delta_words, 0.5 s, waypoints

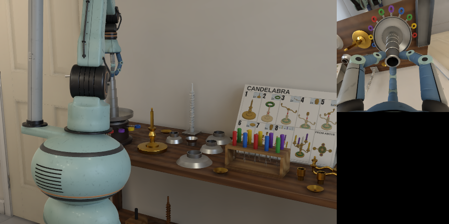R -252 313 2017, -1 100 0, -27 0 96, 34, tips 0 -26 145, 22 12 145, -21 13 145. Base. Camera 626, 0 24 97, 100 0 0

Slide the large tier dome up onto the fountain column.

R right 30 up 33 near 29 open 36t500483501i516510501m484509501 B500500500
